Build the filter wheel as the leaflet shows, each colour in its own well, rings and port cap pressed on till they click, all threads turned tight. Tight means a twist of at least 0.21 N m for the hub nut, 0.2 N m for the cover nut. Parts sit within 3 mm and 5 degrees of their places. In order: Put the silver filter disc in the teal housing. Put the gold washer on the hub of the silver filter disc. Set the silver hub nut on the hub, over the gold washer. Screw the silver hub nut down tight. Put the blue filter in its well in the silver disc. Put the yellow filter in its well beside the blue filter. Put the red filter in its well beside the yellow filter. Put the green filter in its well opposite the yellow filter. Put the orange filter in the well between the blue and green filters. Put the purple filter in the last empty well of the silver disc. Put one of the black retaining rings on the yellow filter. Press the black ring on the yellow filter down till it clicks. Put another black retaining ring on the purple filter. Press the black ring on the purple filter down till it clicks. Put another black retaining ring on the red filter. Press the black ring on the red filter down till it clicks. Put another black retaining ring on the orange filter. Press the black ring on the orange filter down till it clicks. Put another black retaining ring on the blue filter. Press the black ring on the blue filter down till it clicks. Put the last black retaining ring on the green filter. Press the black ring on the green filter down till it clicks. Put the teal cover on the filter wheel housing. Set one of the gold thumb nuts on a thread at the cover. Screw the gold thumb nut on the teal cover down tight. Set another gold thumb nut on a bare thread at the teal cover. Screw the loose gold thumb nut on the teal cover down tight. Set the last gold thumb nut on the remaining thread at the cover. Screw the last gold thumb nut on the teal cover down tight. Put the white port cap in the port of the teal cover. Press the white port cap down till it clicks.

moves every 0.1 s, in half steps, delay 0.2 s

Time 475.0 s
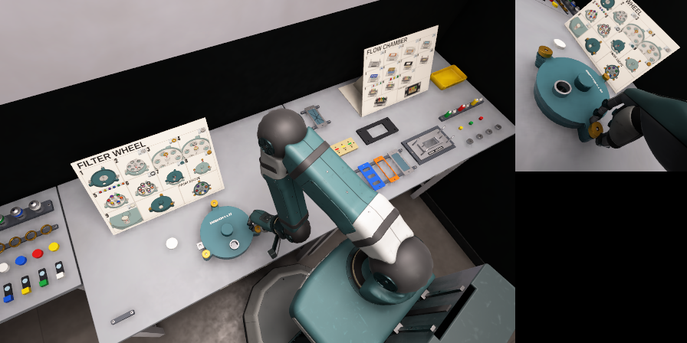C561 R521762338500600500428500570000t502536624i528557625m507544574e521628344

Rt515511497i494488495m500500501
Rt516511496i494488494
Rt517512496i494488494
Rt518513495i494488494
Rt518514496i494487495
Rt519515496
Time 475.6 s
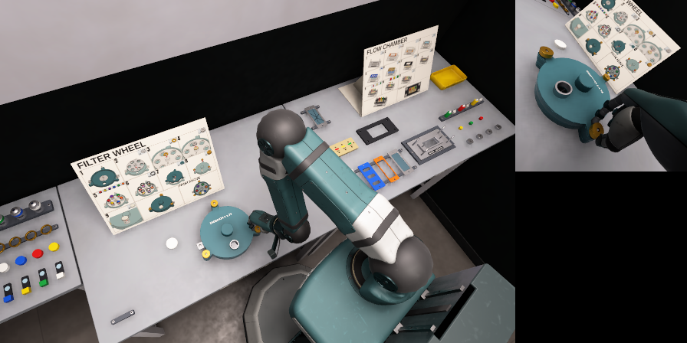C561 R520763338500600500428500569003t501534622i523559625m507544575e520628343

Rt515498502i495504501
Rt515496501i496505500
Rt515494501i496507500
Rt505497500i500503500
R503500503t494499500i507501500
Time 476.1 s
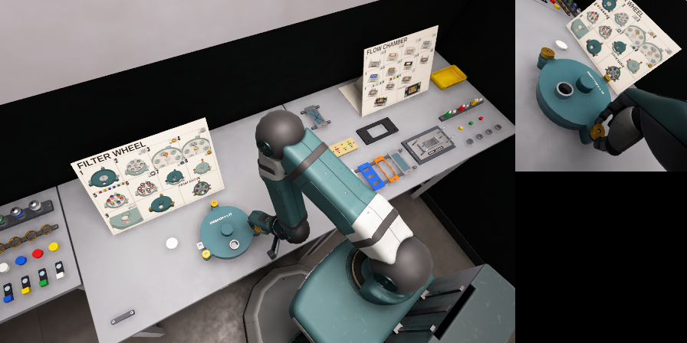C561 R521762338500600500428500569012t514528624i515566625m507544575e520628343

Rt487504500i513497500
Rt485508500i514493500
R500500500t491509500i509492500
Rt501511500i501490499
Rt510514498i494486496
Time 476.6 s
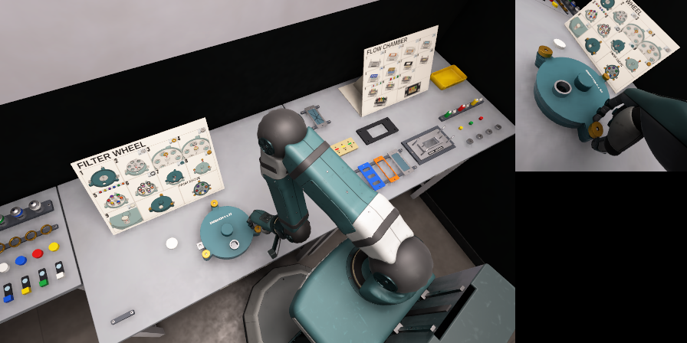C561 R521762338500600500428500570006t500532624i530561626m507544575e521628344

Rt513515497i492484494
Rt514509499i493489496
Ri493489495
Rt514510498
Rt515511497i494488495
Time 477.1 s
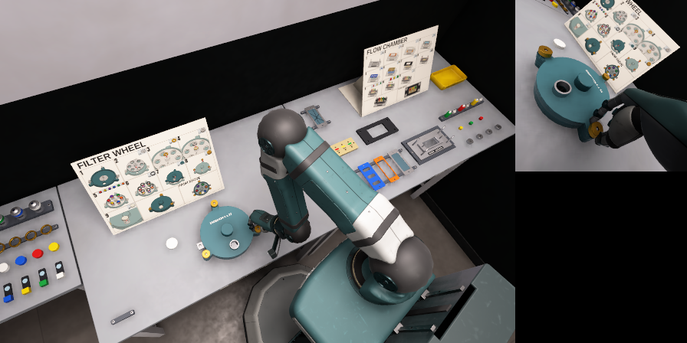C561 R521762338500600500428500570000t502536624i527558626m507544575e521628344

Rt516512496i494488494
Rt516512496i494488494
Rt517513495
Ri496487495
Ri496487495
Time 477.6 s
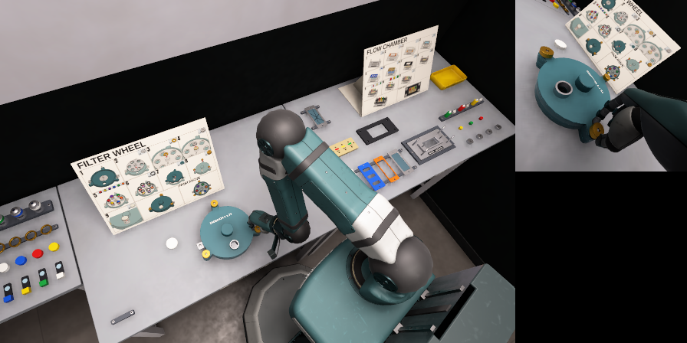C561 R520763338500600500428500569003t501534622i522559625m507544575e520628343

Rt514512497i497490496
Rt513502500i498499498
Rt513494502i499507500
Rt513493502i499508501
R506498506i498505501
